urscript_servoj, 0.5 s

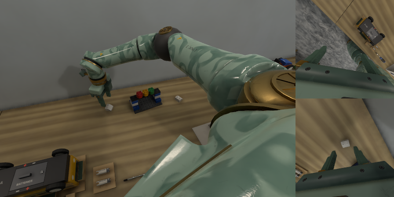R joints 85 29 -103 69 -115 83 -16, 557 -214 82, -1 1 -100, 54 -84 -1, 54. L joints 3 139 6 110 164 -91 45, 371 374 427, 0 0 -100, 0 -100 0, 110. Torso joints 368. Base. Head -45 50. Camera 110 -54 600, 45 -45 -77, -71 -71 0
servoj([1.4890, 0.5114, -1.8012, 1.1985, -2.0071, 1.4448, -0.2807]) # right
rq_move(129) # right
servoj([0.0554, 2.4253, 0.1020, 1.9272, 2.8686, -1.5824, 0.7834]) # left
rq_move(0) # left
set_torso([0.368])
set_base([0.000, 0.000, 0.0000])
set_head([-0.7858, 0.8734])

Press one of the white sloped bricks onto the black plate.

servoj([1.4597, 0.4927, -1.8026, 1.1600, -2.0046, 1.4168, -0.3124]) # right
set_base([0.000, 0.000, -0.0001])
